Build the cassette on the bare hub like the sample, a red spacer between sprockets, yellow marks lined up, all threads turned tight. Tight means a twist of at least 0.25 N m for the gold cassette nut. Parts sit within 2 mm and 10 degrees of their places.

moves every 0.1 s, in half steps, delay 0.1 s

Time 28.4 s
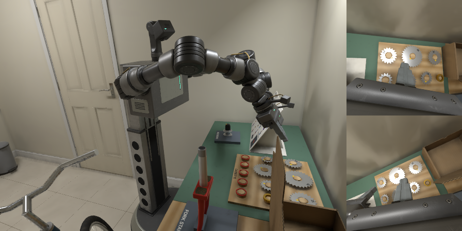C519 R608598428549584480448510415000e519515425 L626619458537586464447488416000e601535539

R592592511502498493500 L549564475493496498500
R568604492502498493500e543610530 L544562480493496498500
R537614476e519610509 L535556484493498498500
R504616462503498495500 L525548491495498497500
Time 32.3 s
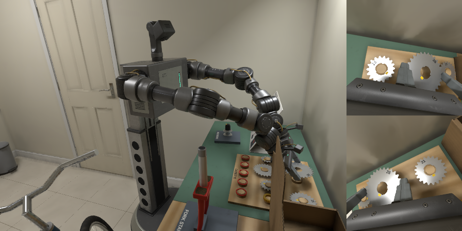C519 R619637426555582483450516415000e525549426 L634637453542582461452484414000e599549536

R450442561504492499500 L430442541496496501500
R439460568504492499500 L420460548497496503500
R438470570504492499500e479462475 L418470551497496503500
R437482573504490499500 L414482552499496502500
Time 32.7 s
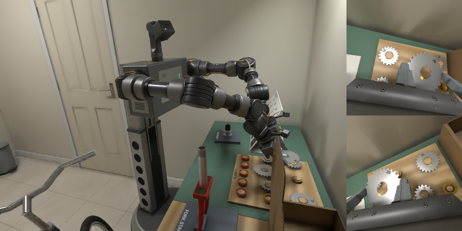C519 R607627435555582485453516413000e520539419 L621627464544582463456483412000e604540544

R433490574504490499500 L413488554499496502500
R433492574503490497500 L413492554497496503500e502486499
R433494574503492497500 L413496554497494503500e495488489
R433496574504492499500 L413496554496494501500e486482477
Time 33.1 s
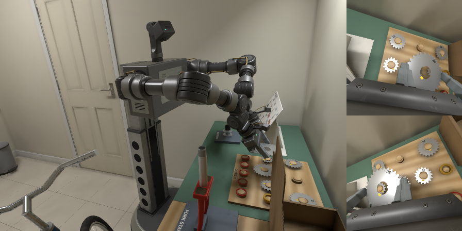C519 R593625448556582488458516410000e517536416 L606625476545582465460484410000e604537544

R433498574504492499500 L413498554496496501500e475470461
R433498574504492499500 L414498552497496503500e460454442
R433498574504492499500 L413498552e441438427
R433496574 L415496554499498502500e424440415
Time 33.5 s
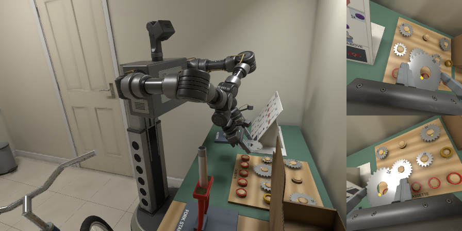C519 R580625458556582490462515409000e518535417 L592625487547582466463483408000e600532537

R433496576503494497500 L417496553498498501500e406448405
R445496566 L429498544496498501500e412470418
R458498553506496498500 L444498531e430488440
R478498535 L466500513497500503500
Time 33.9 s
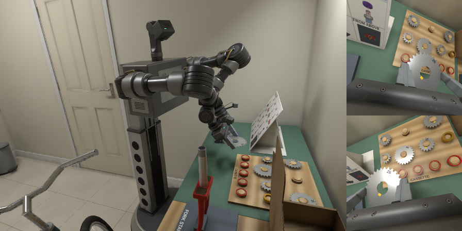C519 R565625471557582492465515408000e524533425 L576625500548582468466484407000e580522517

hold
hold
hold
L494498491
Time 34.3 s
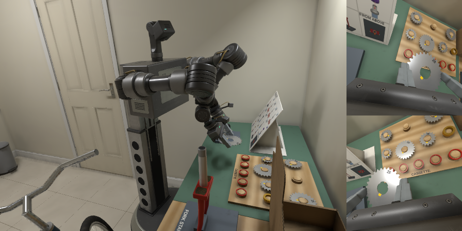C519 R563625473557582493465516408000e525532426 L574625502548582469467484407000e578522516

hold
B500500503
B500500512
B500500525
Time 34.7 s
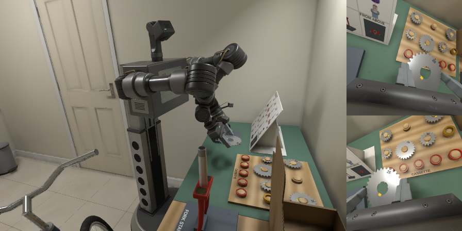C519 R563625473557582493465516408000e525532426 L574625502548582469467484407000e578522516

R506498515 B500500539
B500500550
L496498493 B500500559
B500500566
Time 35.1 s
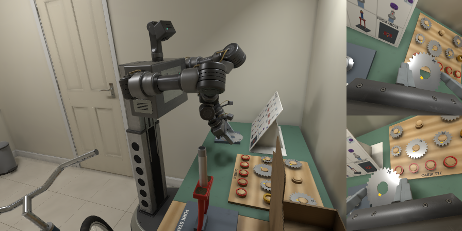C519 R570625483557582499475516404000e538533433 L578625514551582475477484404000e581522528

R504496514 L495498491 B500500571
B500500576
B500500577
B500500574
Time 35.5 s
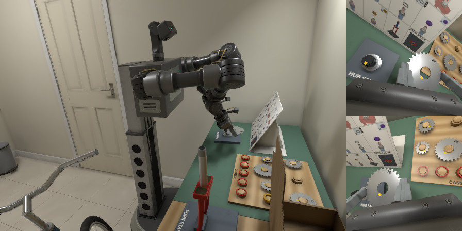C519 R581625506556582511496516401000e560533450 L582625538556582486498484401000e582522552

R499496513504498499500 B500500571
B500500564
B500500555
B500500545
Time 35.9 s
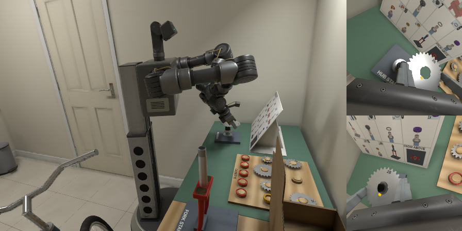C519 R586625531552582523518515403000e577533471 L580625562557582498519484403000e578522576

R496498509 B500500533
L500498485 B500500519
L500498484 B500500508
R498496507
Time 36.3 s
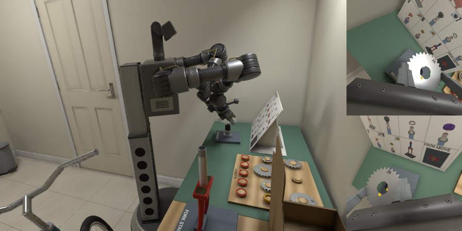C519 R587625543550582528528515405000e584533483 L578625574557582504529484406000e574522587

hold
hold
hold
R496496516 L502498485
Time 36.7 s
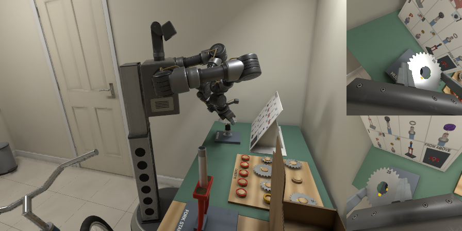C519 R587625543549582528528516405000e585533483 L578625573557582504530484406000e573522587

R494496516 L504498482
R494496516
R494498516
R494498516504500501500
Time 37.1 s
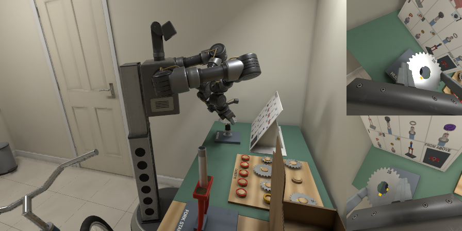C519 R587625543550582528528515405000e585532484 L578625573557582505529485406000e573522587

hold
hold
hold
R497506513 L502508485
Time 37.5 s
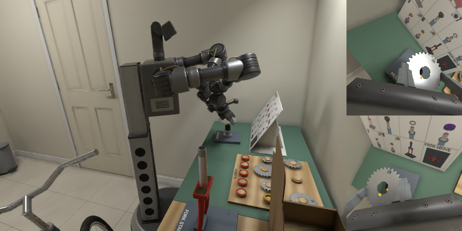C519 R587625543550582527528515405000e585532485 L578625573557582505529485406000e573522587

R499514511 L502516485
R499518511 L502520485
R497516511 L502518485
R495514514 L503516487
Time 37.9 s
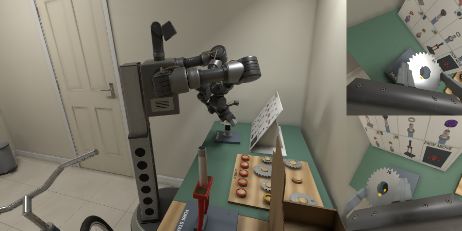C519 R587629543550582527528515405000e585536483 L578629573557582504530485406000e574526586

R495508514 L501510487
R495504514 L501504487
hold
hold
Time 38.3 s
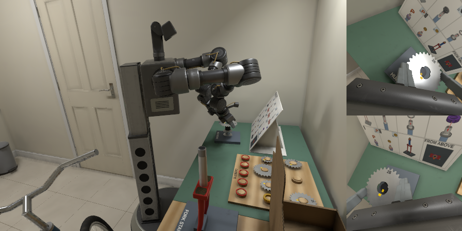C519 R587631543550582528528515405000e585538483 L578630573557582504530484406000e574528587

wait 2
R496502516504498501500 L501504487
R496508516504496501500 L499510488496500499500
R496512516 L499514488
R497514513 L501516487
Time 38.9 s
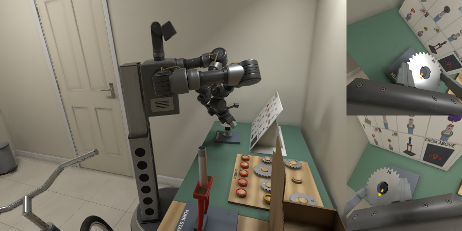C519 R587632543549582528528515405000e585539482 L578631573557582505530485406000e575529586

R495514514 L501514487
R495512514 L501512487
L501508487
hold
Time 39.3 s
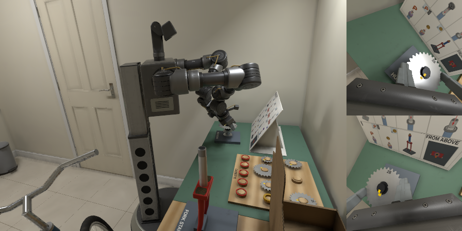C519 R587635543549582528529515405000e585543481 L578635573557582505531485406000e575532586

hold
hold
R495510514 L500510485
R495522512 L500522485
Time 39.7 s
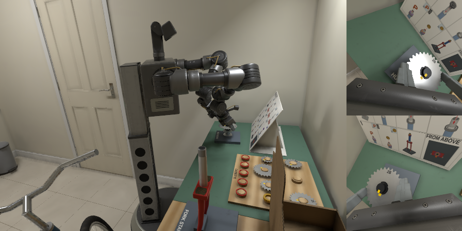C519 R587635543549582528529515405000e585544481 L578635573557582505531485406000e575533586

R495526512 L500526485
R497522511 L502522485
R495514512 L500516485
R495508512 L500510485
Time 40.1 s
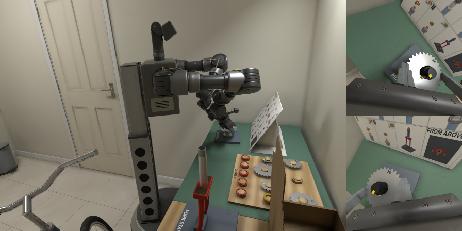C519 R587640543549582528529515405000e585548480 L578640573557582505531485406000e575538586

R496504509 L499506490
R499500502 L499502496
R502496493 L495498505
R504490484 L491490515
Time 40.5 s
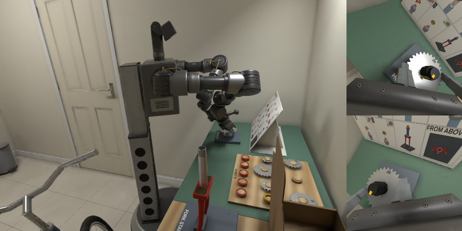C519 R587642543549582529529516406000e585550479 L578642573557582505530484406000e576539586

R506470478e502468470 L491470519
R505448478502500499500e501446479 L493448520
R504426482e499426488 L494428518
R503418487e496418493 L494420516
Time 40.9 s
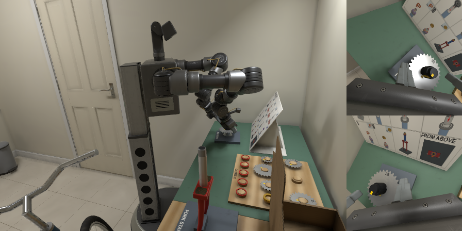C519 R588634539549582530529517406000e585540473 L576634577557582503529483406000e575531588

R504428491 L497428511
R502448493 L498446507
R501474498 L499472502
R502490499
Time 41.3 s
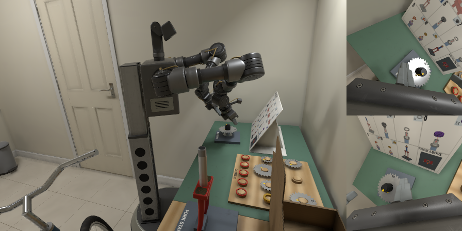C519 R589621537549582530529517406000e584529472 L575621579558582503529482406000e573518590

hold
hold
hold
R500502484500504506540 L513486494500500506500
